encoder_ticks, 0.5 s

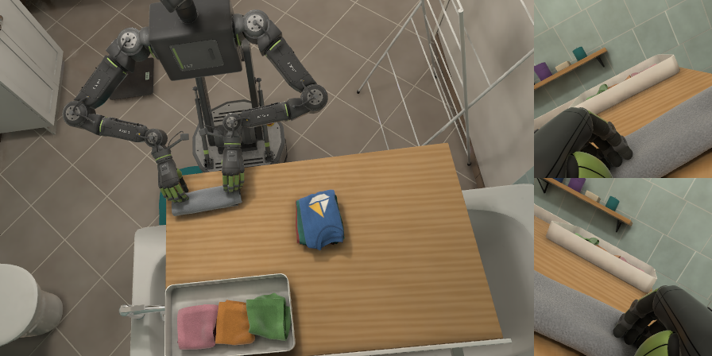R joints 68 49 -89 120 4 -57 94, 534 -108 880, 44 25 -86, 88 5 47, 27, tips 15 24 124, 21 66 125, 4 66 125, -12 66 121, -28 68 109. L joints 64 35 -85 120 2 -77 96, 520 48 881, 46 -21 -86, -89 -5 -46, 22, tips 15 -29 125, 21 -66 125, 4 -66 125, -12 -66 122, -28 -68 109. Torso joints 360. Base. Camera 1077 297 2248, -38 -7 -92, 8 99 -11
2827,2609,1034,3410,2099,1399,3122,27,15,24,124,21,66,125,4,66,125,-12,66,121,-28,68,109,2776,2450,1077,3409,2066,1176,3137,22,15,-29,125,21,-66,125,4,-66,125,-12,-66,122,-28,-68,109,360,0,0,2048

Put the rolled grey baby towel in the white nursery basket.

2822,2607,1023,3408,2049,1402,3147,12,15,31,124,21,56,125,4,57,125,-12,57,122,-28,58,109,2766,2449,1071,3406,2023,1182,3147,3,15,-40,125,21,-56,126,4,-57,125,-12,-55,121,-28,-58,109,360,0,0,2048
